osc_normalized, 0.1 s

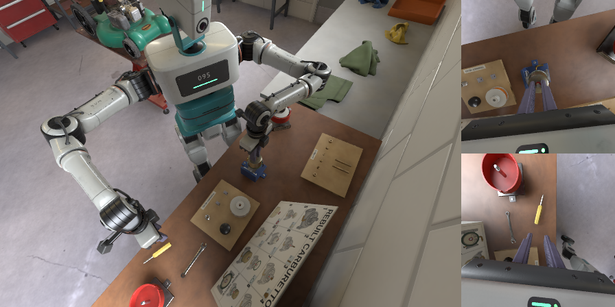R 545 -360 142, 0 0 -100, -96 -27 0, 32. L 421 72 125, 0 0 -100, -41 91 0, 16. Base. Camera 782 -146 864, -49 16 -86, 42 90 -7

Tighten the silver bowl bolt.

[0.000, 0.000, 0.000, 0.000, 0.000, 0.000, 0.51, -0.002, 0.001, -0.004, -0.002, -0.001, 0.331, 0.75, 0.000, 0.000, 0.000]
